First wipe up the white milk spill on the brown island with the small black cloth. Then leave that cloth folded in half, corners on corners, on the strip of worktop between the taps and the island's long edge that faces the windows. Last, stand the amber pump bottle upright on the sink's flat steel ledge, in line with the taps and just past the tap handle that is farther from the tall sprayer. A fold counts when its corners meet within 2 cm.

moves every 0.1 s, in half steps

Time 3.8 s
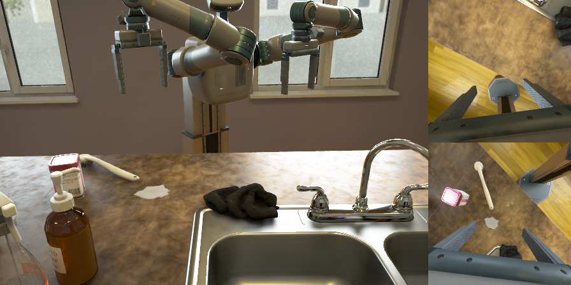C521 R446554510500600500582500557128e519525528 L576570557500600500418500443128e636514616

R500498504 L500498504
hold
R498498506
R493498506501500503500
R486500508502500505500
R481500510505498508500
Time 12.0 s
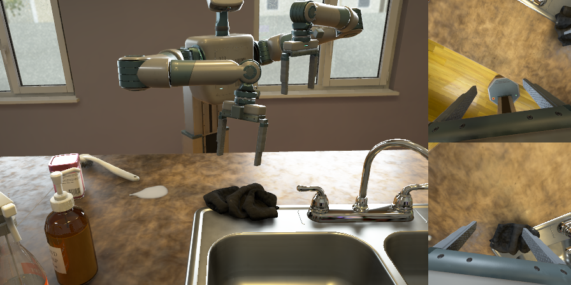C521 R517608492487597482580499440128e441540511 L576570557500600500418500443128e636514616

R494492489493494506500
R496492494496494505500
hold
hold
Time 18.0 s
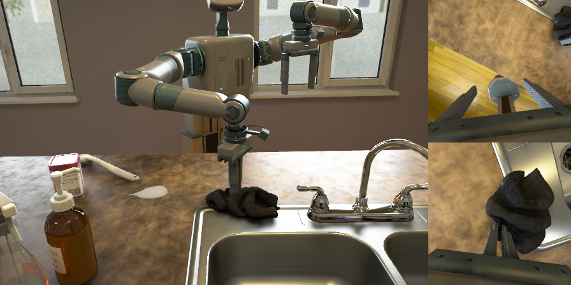C521 R515630479499600500449500414010e437552511 L576570557500600500418500443128e636514616

R501500503501500498495
R501500503500500500495
hold
hold
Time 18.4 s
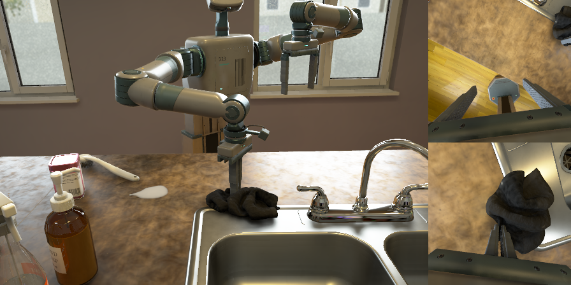C521 R515630479500600500449500414006e437552511 L576570557500600500418500443128e636514616

hold
R500500504500500500490
hold
hold
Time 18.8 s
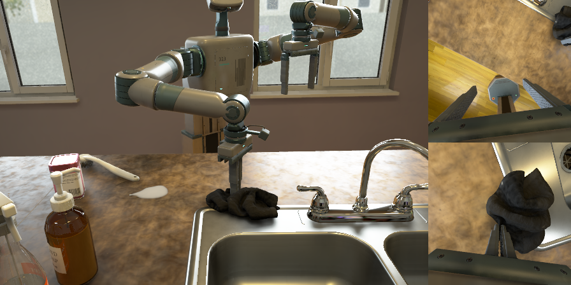C521 R515630479499600500449500414005e437552511 L576570557500600500418500443128e636514616

hold
hold
hold
hold
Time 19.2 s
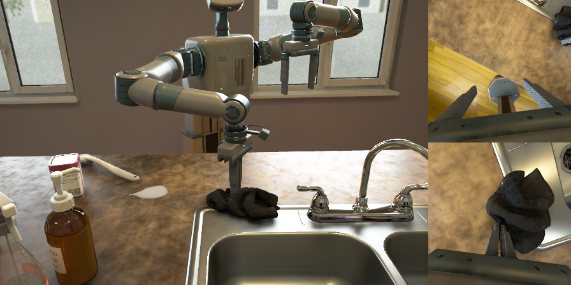C521 R515630479499600500449500414005e437552511 L576570557500600500418500443128e636514616

R499494502
R499486502
R496470505
R493448508
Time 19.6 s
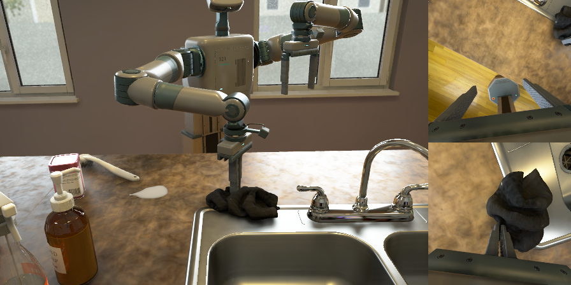C521 R514628479500600500449500414005e436551511 L576570557500600500418500443128e636514616

R484420513
R478400517
R475390520
R473394520500500500500
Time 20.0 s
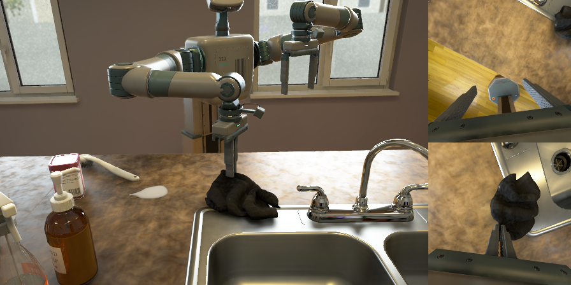C521 R511613481500600500449500414005e432546512 L576570557500600500418500443128e636514616

R478414517
R484438513
R490464509
hold
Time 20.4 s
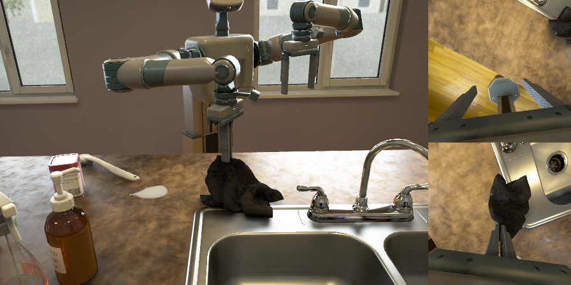C521 R509604483500600500449500414005e429542514 L576570557500600500418500443128e636514616

hold
hold
hold
hold
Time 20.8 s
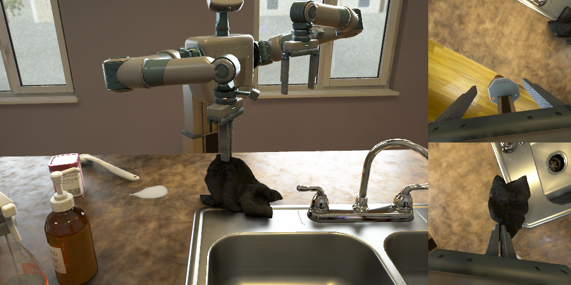C521 R508603483500600500449500414005e429542514 L576570557500600500418500443128e636514616

hold
hold
hold
hold
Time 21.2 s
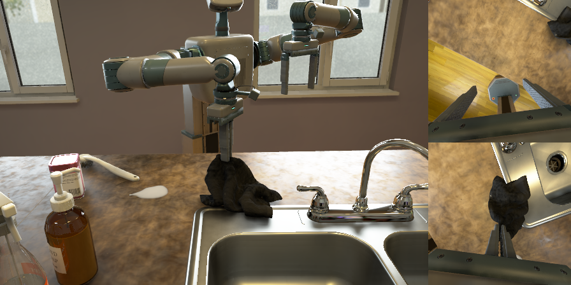C521 R508603483500600500449500414005e429542514 L576570557500600500418500443128e636514616

hold
hold
R489498506
R475496510
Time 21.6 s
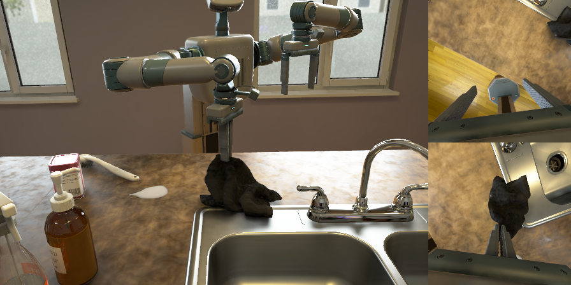C521 R508603483500600500449500414005e429542514 L576570557500600500418500443128e636514616

R449494517e456500515
R424492524e432500525
R398490531e410498538
R381490536
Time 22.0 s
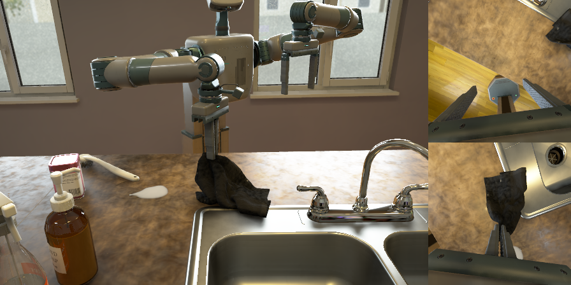C521 R495602486500600500449500414005e419542518 L576570557500600500418500443128e636514616

R372490532
R368492524
R367494511
R368496498
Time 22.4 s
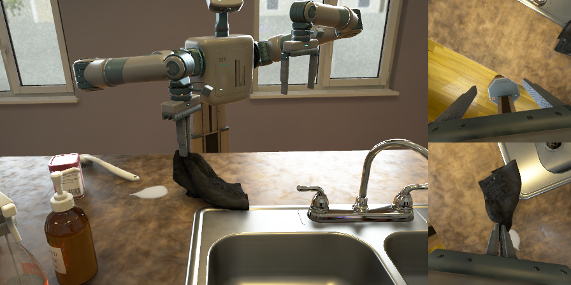C521 R477601489500600500449500414005e401544527 L576569557500600500418500443128e636515616

R367498483
R367500472
R367502466
R370502465
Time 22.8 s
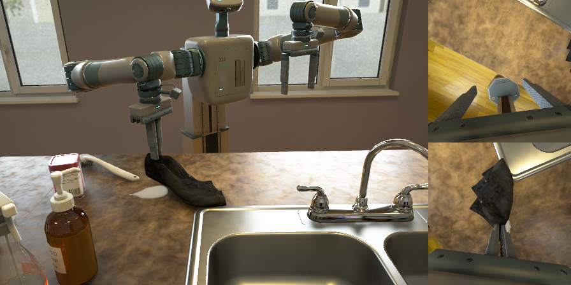C521 R453602485501600501449501414005e389547537 L576570557500600500418500443128e636515616

R381506469
R398512476
R437524486
R477536500
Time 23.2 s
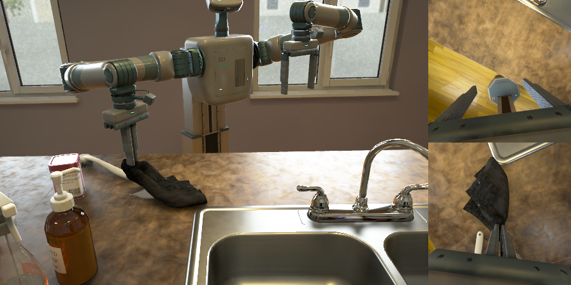C521 R438605481500600501449501414005e382548544 L576570557500600500418500443128e636515616

R521550512
R552560522
R566566528
R566564528e522502476
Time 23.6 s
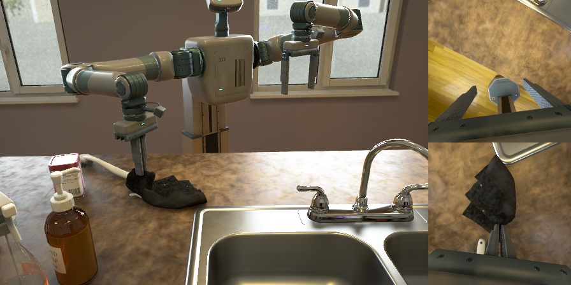C521 R445614483499600500449500414005e383549543 L576570557500600500418500443128e636515616

R560560528e521500478
R553556525e521502478
R545550522e519504479
R538542517e518506481
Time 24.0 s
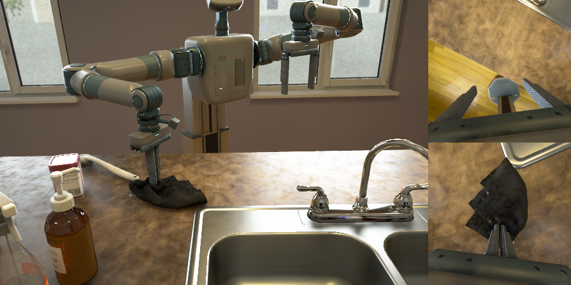C521 R453624487500600500449500414005e386550540 L576570557500600500418500443128e636514616

R529530513e515504484
R520520510e514504486
Re507502492
hold
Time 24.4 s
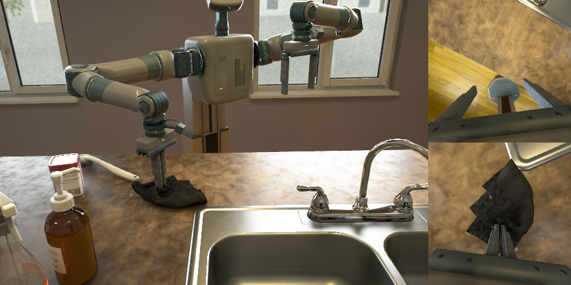C521 R456627488500600500449500414005e388550538 L576570557500600500418500443128e636514616

hold
hold
R492502510
R477506515
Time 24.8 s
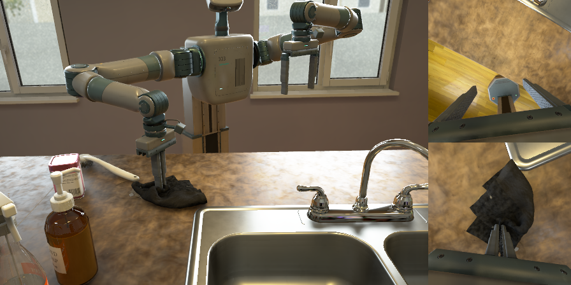C521 R456627488500600500449500414005e388550538 L576570557500600500418500443128e636514616

R443506514
R410504506
R399504478
R412504451
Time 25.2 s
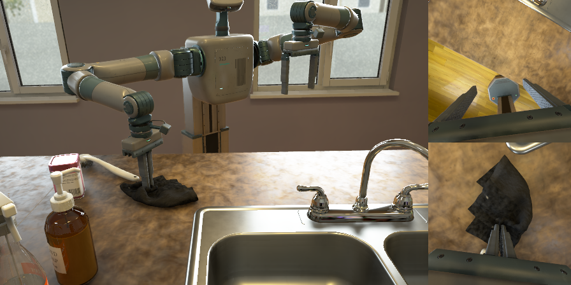C521 R444628488501600500449500414005e382551544 L576569557500600500418500443128e636514616

R466504433
R526502433
R580502460
R608502492e562496440
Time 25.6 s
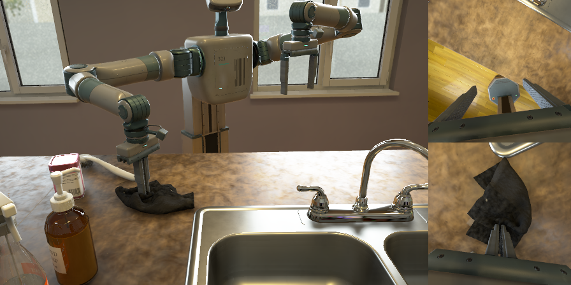C521 R447628478500600501448500414005e386551539 L576570557500600500418500443128e636514616

R608502537
R588500571
R534502590 L498498506
R479502588
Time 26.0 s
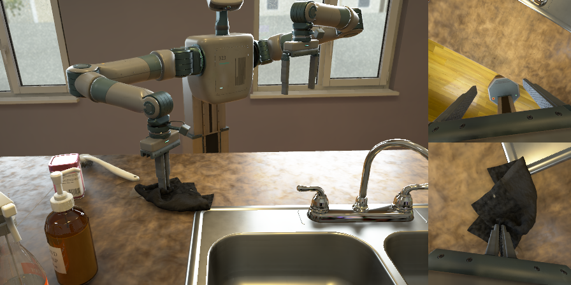C521 R459628487499600499449499414005e390550535 L576570557500600500418500443128e636514616

R424502563
R392502529
R381502486 L499498502
R392502452
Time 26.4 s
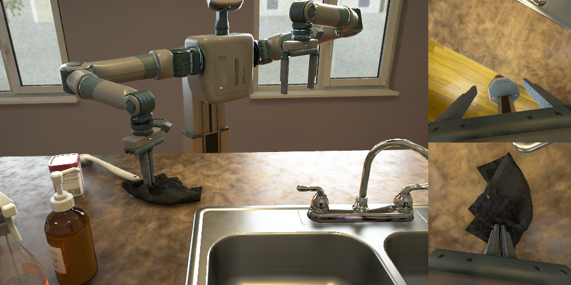C521 R444628491501600500449500414005e380550546 L576569557500600500418500443128e636514616

R433504425
R482504414
R541502428
R585502453
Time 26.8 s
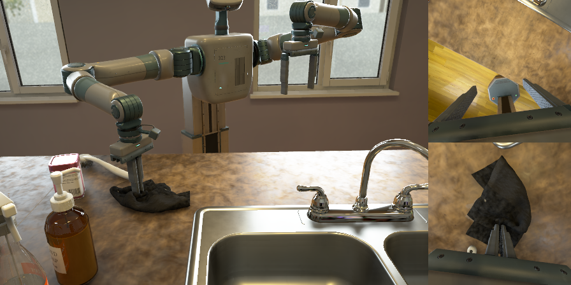C521 R441628479500600501448501414005e383550543 L576570557500600500418500443128e636514616

R611502496e561500442 Le498502499
R614502533
R583500568
R537502587
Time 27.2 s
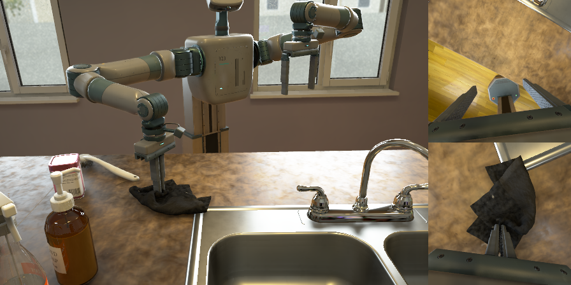C521 R457628483499600499449499414005e391550535 L576570557500600500418500443128e636514616

R474502578
R424502552
R396502507
R396502469
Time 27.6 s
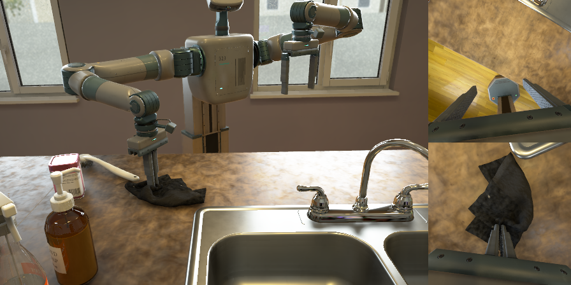C521 R447628490501600500449500414005e383550543 L576569557500600500418500443128e636514616

R441502443
R497504437 L502500501
R553502463
R586502495
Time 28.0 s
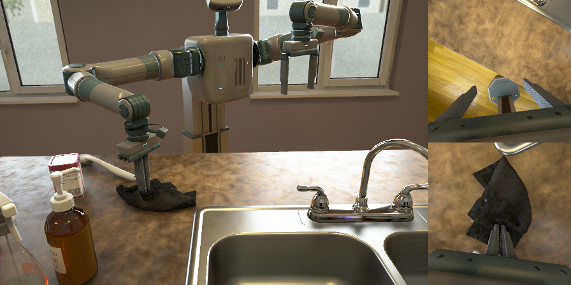C521 R446628481500600501448500414005e385550541 L576570557500600500418500443128e636514616

R579502528
R557502546
R529502541
R513502528
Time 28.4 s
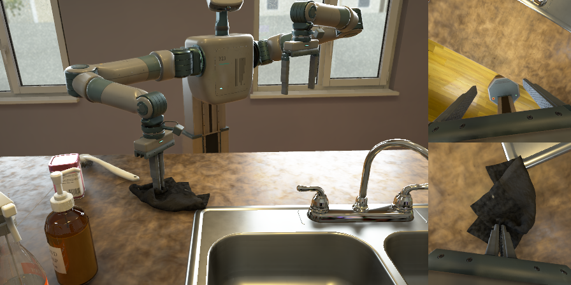C521 R455628486500600499449499414005e388551538 L576570557500600500418500443128e636514616

L499498504
hold
hold
hold
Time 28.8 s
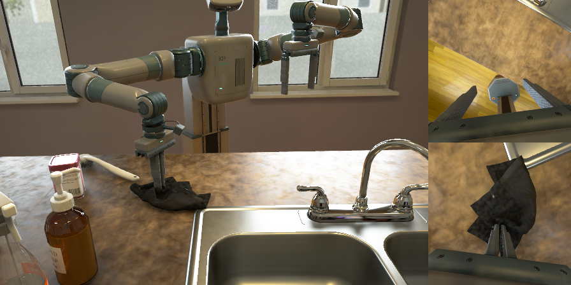C521 R455628487500600500449500414005e388551538 L576570557500600500418500443128e636514616

R507504492
R506506479
R484506459
R450508446
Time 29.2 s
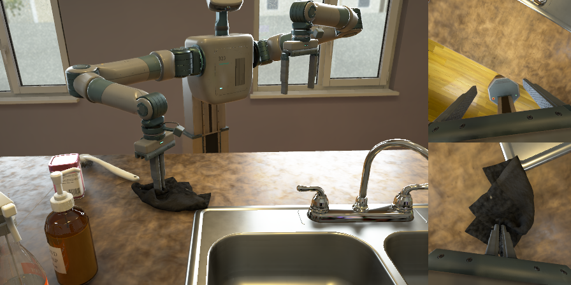C521 R455628483500600501449501414005e389551536 L576569557500600500418500443128e636514616

R411508448
R385506464
R379506496
R392506529
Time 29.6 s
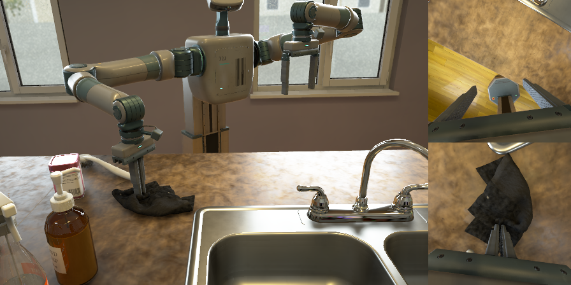C521 R440628478501600500449501414005e385551541 L576570557500600500418500443128e636514616

R445506558
R505506577
R563506576
R600506562
